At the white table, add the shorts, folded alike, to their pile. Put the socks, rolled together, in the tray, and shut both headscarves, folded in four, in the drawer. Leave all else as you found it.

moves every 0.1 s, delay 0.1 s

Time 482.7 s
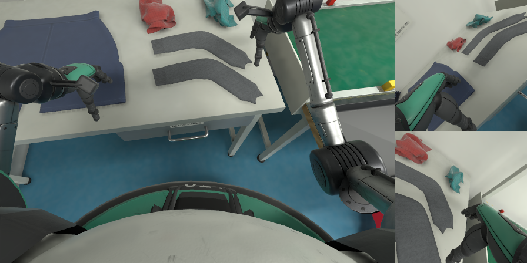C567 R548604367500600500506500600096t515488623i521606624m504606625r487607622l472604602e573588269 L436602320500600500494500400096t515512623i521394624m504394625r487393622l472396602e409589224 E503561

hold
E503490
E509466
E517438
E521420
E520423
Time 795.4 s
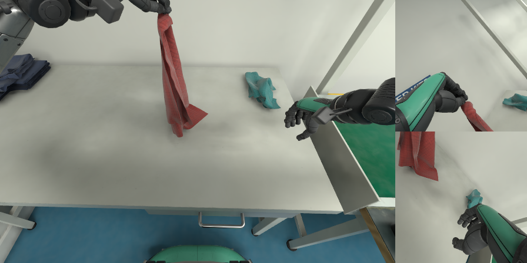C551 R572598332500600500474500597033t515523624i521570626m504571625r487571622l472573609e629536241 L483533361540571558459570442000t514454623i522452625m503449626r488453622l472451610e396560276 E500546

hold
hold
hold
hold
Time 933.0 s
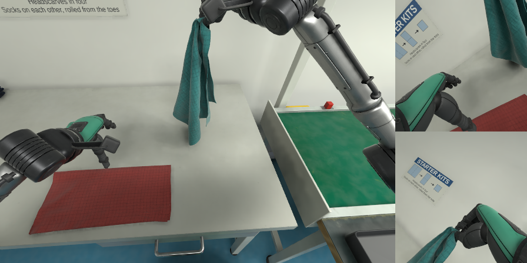C547 R507528369471570565471429564000t515537624i521550626m502549626r487547621l472549609e591562292 L442595328501597525511525404096t515509624i521398625m504398625r488397622l473400605e391581230 E494541

R496492499501508500500 L504493501501498482500t500488500i500511500m500512500r500511500l500512503
R496491499501508500500 L505494501500498482500t500488500i500511500m500512500r500511500l500511501
R496490499501508500500 L505494501500498483500t500489500i500511500m500512500r500511500l500511500
R497491499501508500500 L505494501501497483500t500489500i500511500m500512500r500511500l499509500
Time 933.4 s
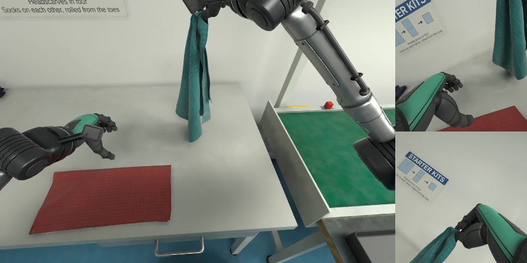C547 R506525369477569568477428566000t515537624i521550626m502549626r487547621l472549609e587561295 L444593329523594526520522404066t515494624i521413626m504413625r488412622l473416610e392582226 E494541

R496491499502508500500 L505494501501497483500t500489500i500511500m500510500r500512500l500504500
R496491499502509500500 L505495501501498482500t500491500i500505500m500505500r500505500l500503500
R496491499502509500500 L505494501500498482500t500497500i500504500m500503500r500505500
R496490499501508500500 L505495501500498483500t500497500
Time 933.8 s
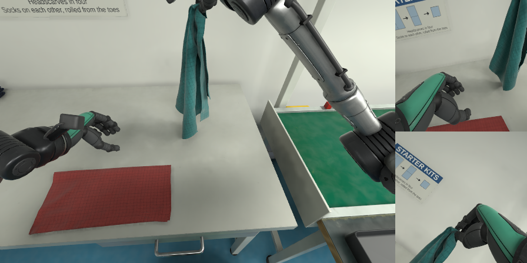C547 R505522369485568572485427566000t515537624i521550626m502549626r487547621l472549609e581559299 L447591329543586528528517405040t515481625i521426626m504426625r488425622l473424609e395585223 E494541

R497491500501508499500 L506495501500498483500t500496499i500505499m500503499
R497491499501508500500 L506496501501497483500t500499500i500501500m500501500
R497491499501508500500 L506496501504495484500i500499500
R496490499502508500500 L507497500506493485500t500501500
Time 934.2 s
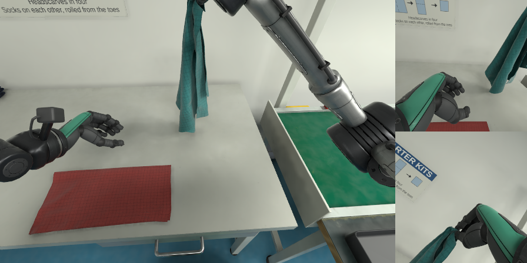C547 R504518369494567574493426567000t515538624i521551626m502549626r487547621l472549609e575556301 L450588330562573530534510407034t515478624i521430625m504428625r488427622l472425609e399589219 E494541

R496491499502508500500 L508497500508492487500
R497491499501508500500 L508498500508491487500
R497491500501508500500 L507499500508491487500
R496490500501508500500 L507498501507491486500
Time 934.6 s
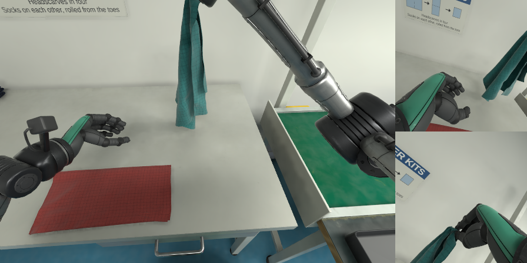C547 R503514369502566575500425566000t515538624i522551626m502548626r487547621l472549609e569553304 L453587331570556543546511412036t515479624i521428625m504428625r488427622l472425609e409595212 E494541

R496491500502508500500 L508498501507491487500
R496491499502508500500 L508498501508491487500
R497491499501508500500 L508499501508491487500
R497490499501508500500 L509499501508491486500
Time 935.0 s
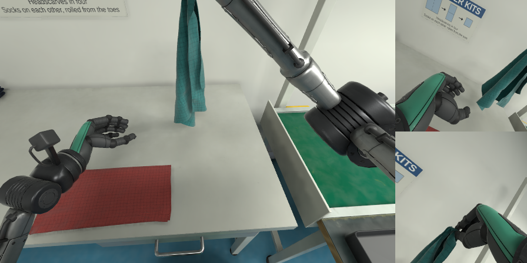C547 R502511369510564576507423564000t515538624i522551626m502548626r487547621l472549609e564549306 L456585331573538557558510419036t515479624i521427625m504428625r488427622l472425609e423600206 E494541

R496491500501508500500e487486503 L509499501507491486500e537504489
R496491500502508500500 L509499501507491487500e533502490
R496491500502508500500 L508498501508491487500
R496492499501508500500 L509499501508492487500
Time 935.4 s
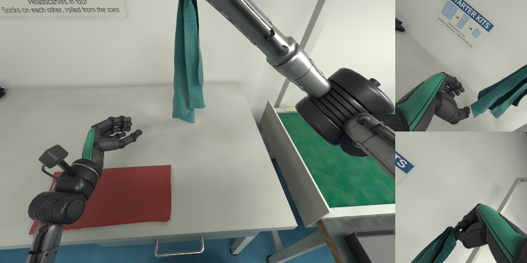C547 R501507369519563576515422561000t515538624i522551626m502548626r487547621l472549609e558544307 L460584332570518569569506428036t515479624i521427625m504428625r488427622l472425609e438602201 E494541

R497492499501507500500 L507499501506493489500
R498494499501505500500 L506499501504495492500
L503499501502497496500
hold
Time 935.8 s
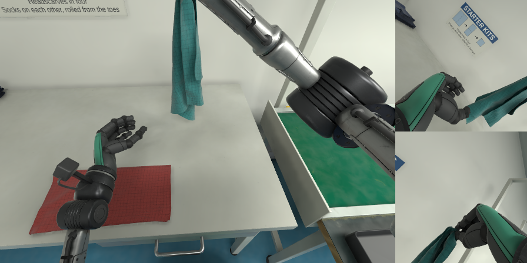C547 R500504368526562574520421558000t515538624i522551626m502548626r487547621l472549609e553541307 L462583333564502577577501436036t515479624i521427625m504428625r488427622l472425609e453602198 E494541

hold
hold
hold
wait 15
Le494500499
